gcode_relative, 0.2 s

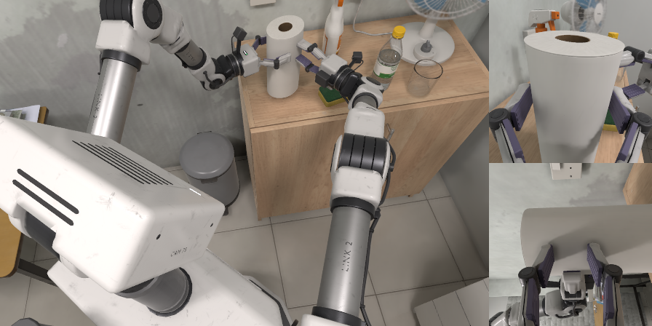R 738 197 986, 19 98 0, 0 0 -100, 44. L 725 260 986, 89 -45 0, -45 -89 0, 85. Camera 69 -165 1664, 37 35 -86, 60 -80 -7

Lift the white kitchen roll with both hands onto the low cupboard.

T1 G91 G1 X4.0 Y5.9 Z-7.1 A0.0 B0.0 C0.0 S43.7
T2 G91 G1 X4.0 Y5.9 Z-7.0 A0.0 B0.0 C0.0 S77.7
